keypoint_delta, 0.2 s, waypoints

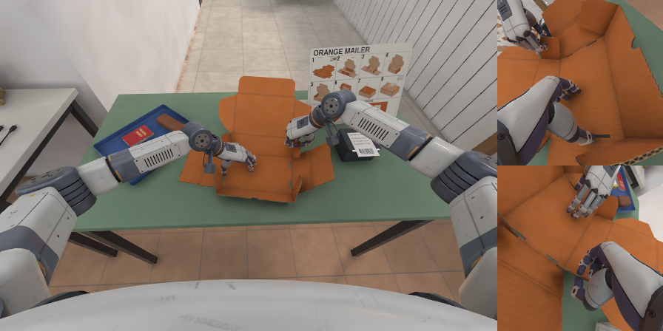R 179 558 488, 19 97 17, -98 17 12, 0, tips 18 35 106, 20 52 107, 6 44 70, -10 40 62, -21 40 56. L -42 609 411, 0 100 1, -97 0 -25, 87, tips 12 0 125, 21 -98 126, 4 -106 124, -12 -98 122, -28 -96 106. Base. Head 0 55. Camera 1405, 0 81 58, 100 0 0

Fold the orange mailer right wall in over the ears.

R486511461504491530504491530t500509495i501491494m500500497r500500497l500500499 L495516499496500496504501498t503503500i500500500m500500501r500500500l500498500 B500500500
